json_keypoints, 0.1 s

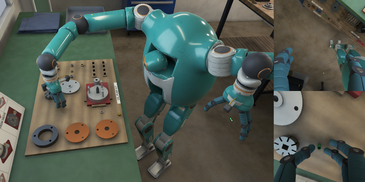R 569 -228 41, 1 2 -100, -2 100 2, 27, tips 0 -19 145, 12 32 147, -12 18 147. L 233 399 265, 1 0 -100, 0 -100 0, 126, tips 0 75 145, 12 -74 147, -12 -74 147. Base. Camera 787 511 822, -51 -50 -69, -75 66 7
{"right": {"points": [568.1, -230.6, 161.1, 569.2, -251.6, 40.7, 568.4, -204.5, 41.7], "thumb": [0.0, -19.3, 145.1], "index": [11.5, 31.6, 147.0], "middle": [-11.5, 18.3, 146.6]}, "left": {"points": [231.7, 398.5, 385.3, 233.0, 325.8, 265.0, 233.1, 471.9, 265.6], "thumb": [0.0, 75.1, 145.4], "index": [11.5, -74.0, 146.5], "middle": [-11.5, -74.0, 146.5]}, "base": [0.0, 0.0, 0.000]}

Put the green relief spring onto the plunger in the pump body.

{"right": {"points": [568.0, -230.7, 152.1, 569.2, -251.6, 31.7, 568.4, -204.5, 32.7], "thumb": [0.0, -19.9, 145.2], "index": [11.5, 31.5, 147.1], "middle": [-11.5, 18.9, 146.0]}, "left": {"points": [231.8, 398.5, 384.9, 233.0, 325.8, 264.6, 233.1, 471.9, 265.1]}, "base": [0.0, -0.2, 0.000]}
